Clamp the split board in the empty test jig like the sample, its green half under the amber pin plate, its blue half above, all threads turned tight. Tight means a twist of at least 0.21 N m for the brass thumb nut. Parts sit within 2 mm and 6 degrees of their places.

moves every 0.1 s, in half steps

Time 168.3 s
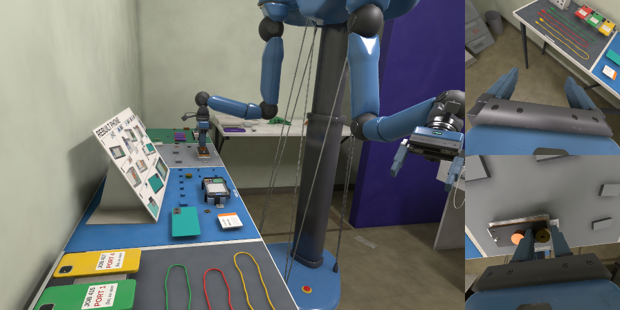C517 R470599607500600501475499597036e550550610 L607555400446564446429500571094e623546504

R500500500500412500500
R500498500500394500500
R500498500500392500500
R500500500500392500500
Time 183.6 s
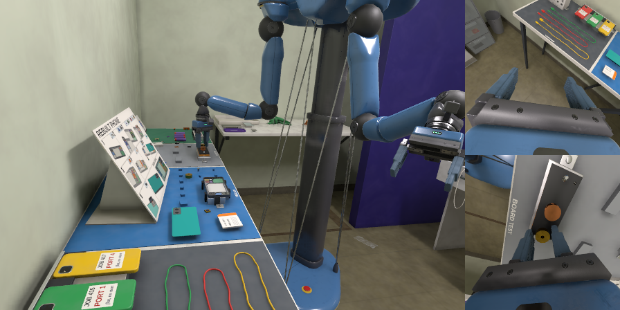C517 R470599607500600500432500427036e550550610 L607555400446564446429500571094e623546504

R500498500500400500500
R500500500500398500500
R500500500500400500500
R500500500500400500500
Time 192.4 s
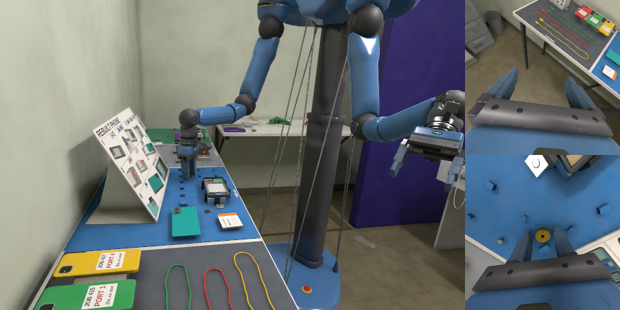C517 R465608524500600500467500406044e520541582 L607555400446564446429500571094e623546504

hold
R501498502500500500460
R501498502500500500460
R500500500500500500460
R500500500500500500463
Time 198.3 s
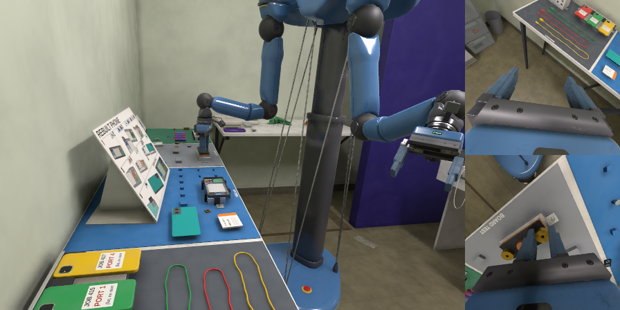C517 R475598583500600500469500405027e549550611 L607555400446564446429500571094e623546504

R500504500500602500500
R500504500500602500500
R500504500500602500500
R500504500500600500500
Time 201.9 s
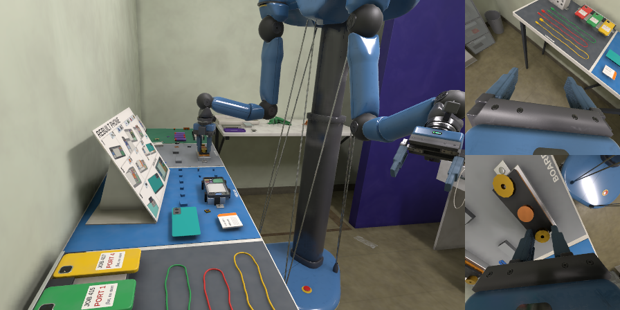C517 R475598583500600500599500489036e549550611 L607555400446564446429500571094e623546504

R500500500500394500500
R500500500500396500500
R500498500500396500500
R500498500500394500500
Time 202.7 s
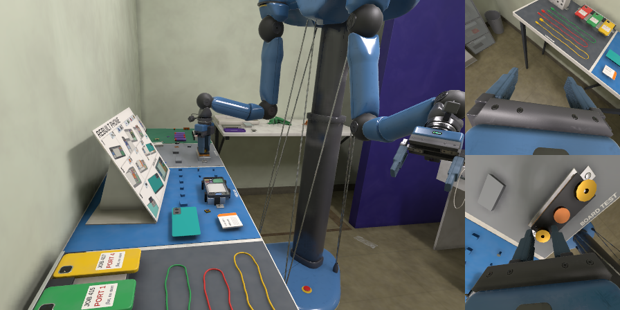C517 R475598583500600499548501588036e549550611 L607555400446564446429500571094e623546504

R501500502500500500464
hold
hold
hold
hold
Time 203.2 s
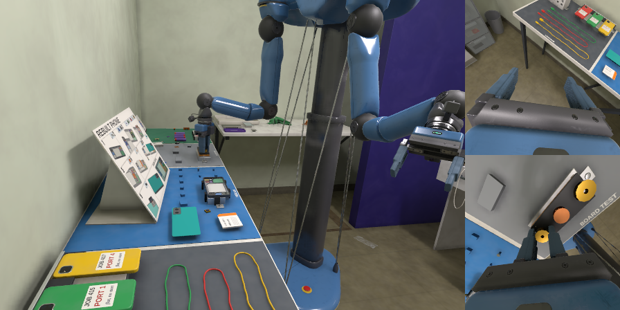C517 R475598583500600500548500588026e549550611 L607555400446564446429500571094e623546504

hold
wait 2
R500498500500546500500
R500498500500590500500
R500500500500604500500
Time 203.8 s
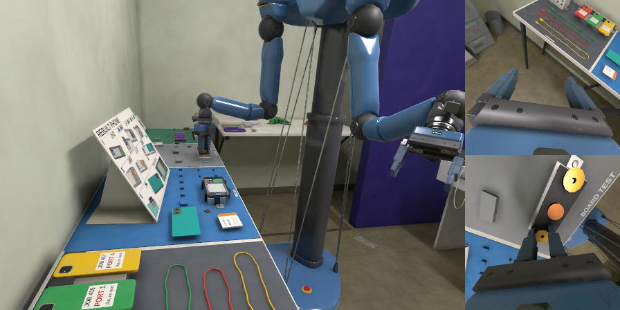C517 R475598583500600500574500567025e549550611 L607555400446564446429500571094e623546504

R500500500500604500500
R500500500500604500500
R500500500500606500500
R500500500500606500500
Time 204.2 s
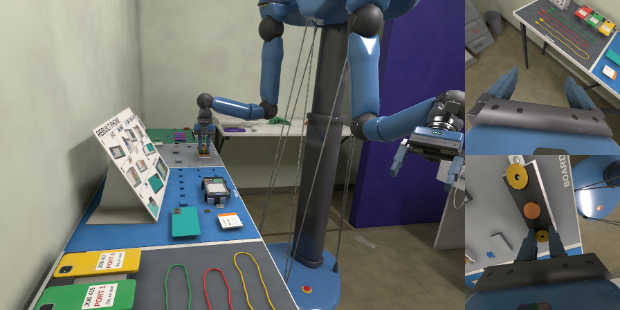C517 R475598583500600500600500493025e549550611 L607555400446564446429500571094e623546504

R500500500500604500500
R500500500500604500500
R501500502500606500500
R500500500500606500500
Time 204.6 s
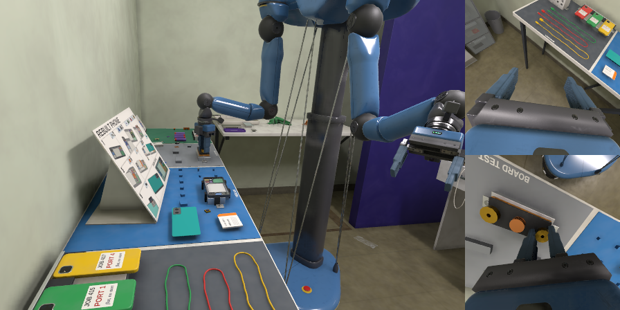C517 R475598583499600500564500423025e550550611 L607555400446564446429500571094e623546504

R500500500500606500500
R500500500500606500500
R500500500500606500500
R500500500500604500500
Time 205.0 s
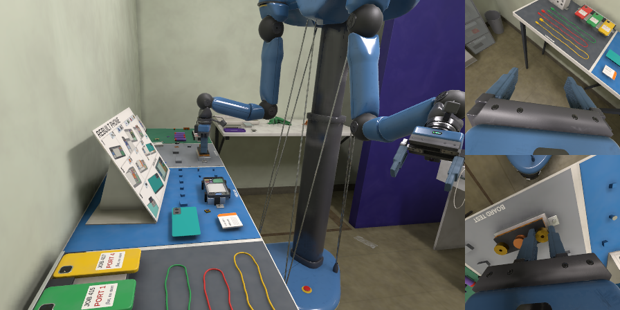C517 R475598583500600500488500401025e549550611 L607555400446564446429500571094e623546504

R500500500500604500500
R500500500500606500500
R500500500500606500500
R500500500500606500500
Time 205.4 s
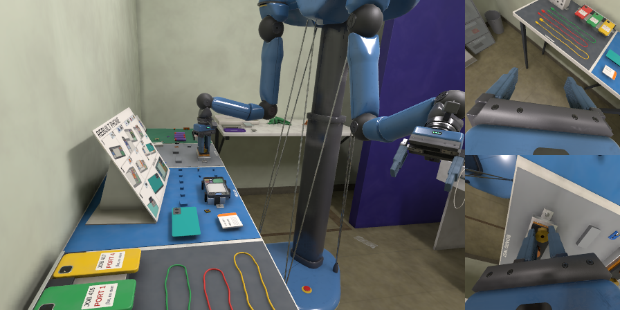C517 R475598583500600500427500432025e549550611 L607555400446564446429500571094e623546504

R500500500500606500500
R500500500500606500500
R500500500500606500500
R500500500500604500500
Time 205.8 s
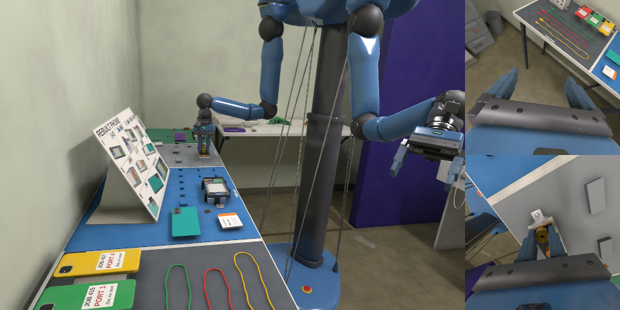C517 R475598583500600500401500516025e549550611 L607555400446564446429500571094e623546504

R500500500500604500500
R500500500500606500500
R500500500500598500511
R500500500500560500500
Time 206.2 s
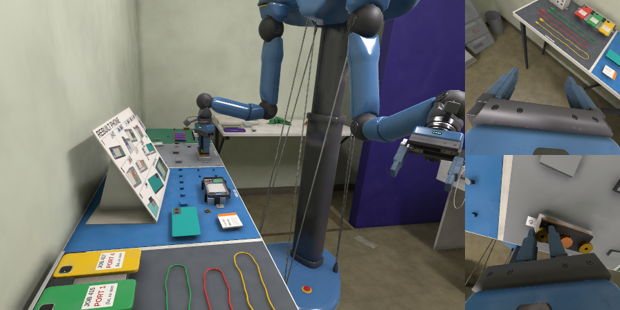C517 R475599583500600500441500581025e549550611 L607555400446564446429500571094e623546504

R500500500500522500500
hold
R500500500500492500500
R500500500500452500500
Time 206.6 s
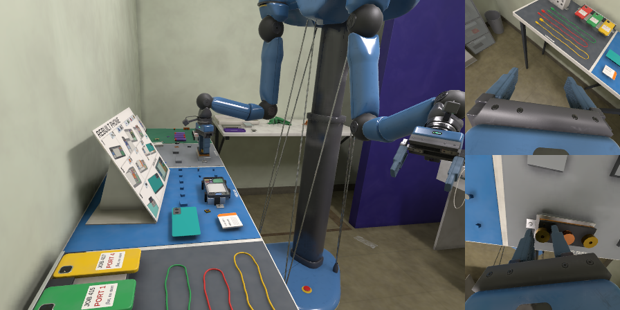C517 R475599583500600500447500585036e549550611 L607555400446564446429500571094e623546504

R500498500500412500500
R501498502500394500500
R501500502500390500500
R500500500500390500500
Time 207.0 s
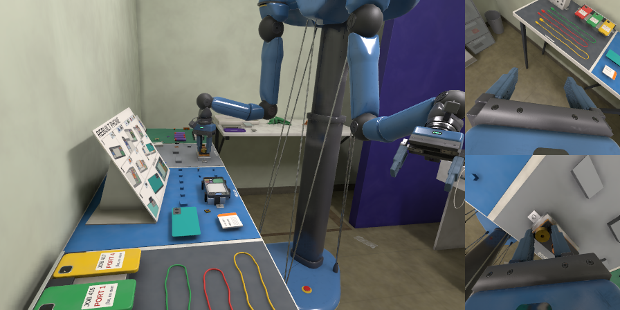C517 R475599584500600500403500526036e549550611 L607555400446564446429500571094e623546504

R500500500500392500500
R500498500500392500500
R500498500500390500500
R500500500500390500500
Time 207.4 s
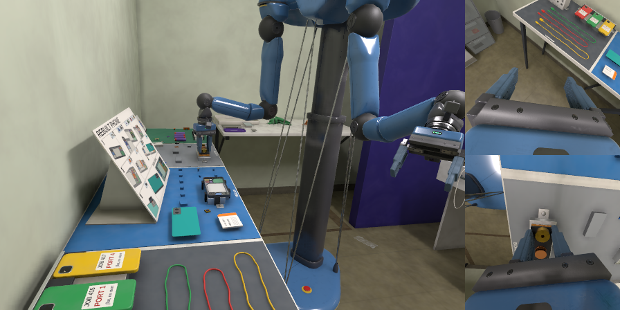C517 R475598583500600500416500446036e549550611 L607555400446564446429500571094e623546504

R500500500500390500500
R500500500499390498500
R500500500499392498500
R500498500500392500500
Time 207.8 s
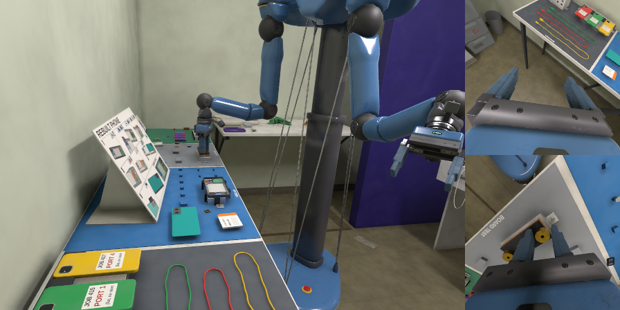C517 R475598583500600500484500401036e549550611 L607555400446564446429500571094e623546504

R500498500500390500500
R500500500500390500500
R500500500500392500500
R501500502500392500500
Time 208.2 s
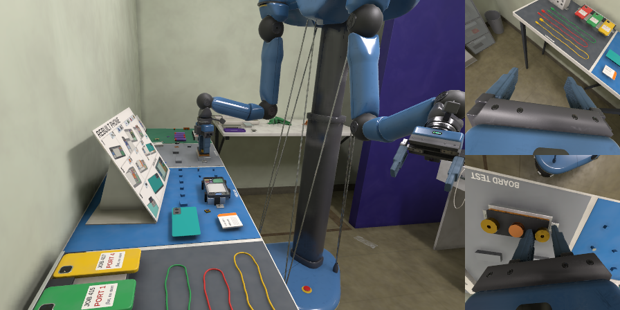C517 R475598583500600500562500422036e549550611 L607555400446564446429500571094e623546504

R501500502500390500500
R500498500500390500500
R500498500500390500500
R500500500500392500500
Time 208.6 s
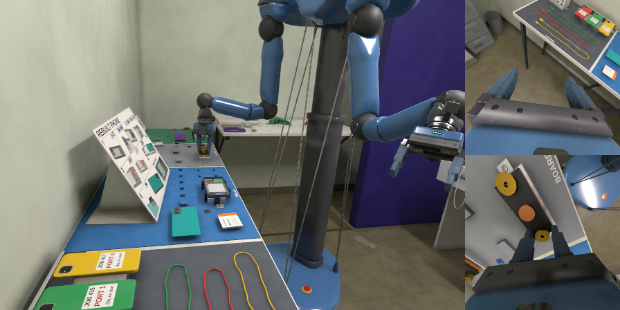C517 R475598583500600500600500494036e549550611 L607555400446564446429500571094e623546504

R500500500500392500500
R500500500500390500500
R500498500500390500500
R500498500500392500500
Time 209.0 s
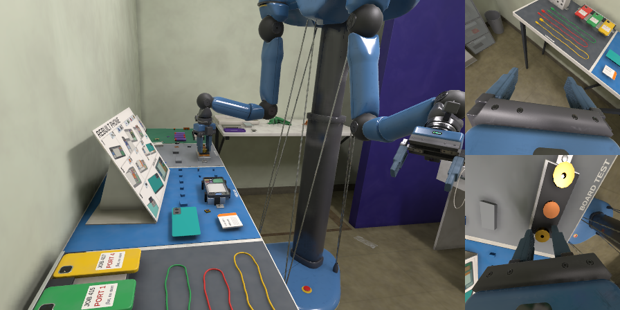C517 R475598583500600500571500570036e549550611 L607555400446564446429500571094e623546504

R500500500500392500500
R500500500500390500500
R500500500500398500500
R500498500500438500500
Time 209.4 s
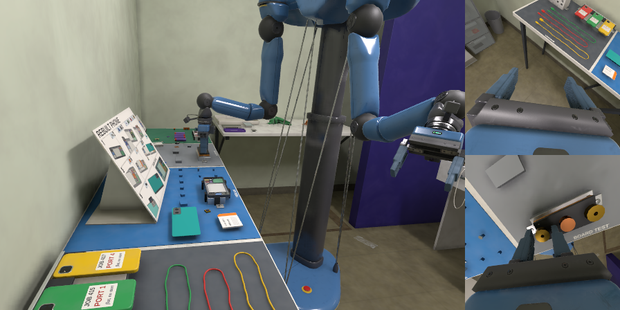C517 R475598583500600500498500600036e549550611 L607555400446564446429500571094e623546504

R500500500500478500500
hold
R500500500500500500464
hold
hold
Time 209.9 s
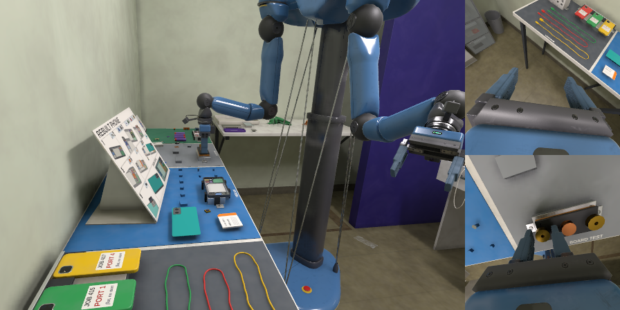C517 R475598583500600500488500599036e549550611 L607555400446564446429500571094e623546504

hold
hold
hold
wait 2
R500498500498548501500
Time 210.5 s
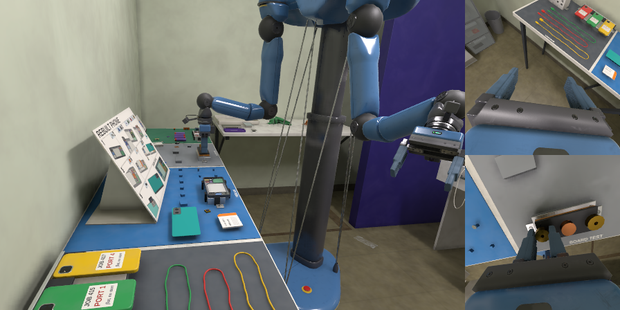C517 R475598583500600500488500599027e549550611 L607555400446564446429500571094e623546504

R500500500498594501500
R500500500500608500500
R500500500500608500500
R500500500500608500500
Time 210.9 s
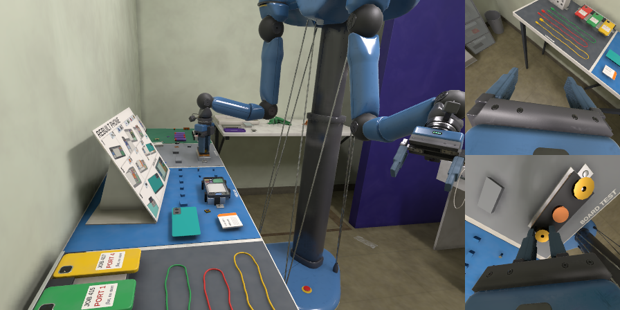C517 R475598583500600500560500580027e549550611 L607555400446564446429500571094e623546504

R500500500500610500500
R500500500500610500500
R500500500500610500500
R500500500500610500500
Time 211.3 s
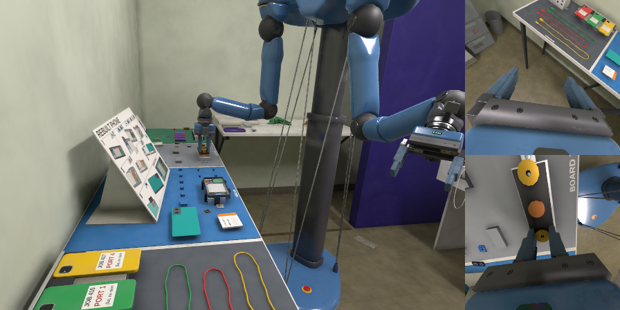C517 R475598583500600500600500508027e549550611 L607555400446564446429500571094e623546504

R500500500500608500500
R500500500500608500500
R501500502500608500500
R501500502500610500500
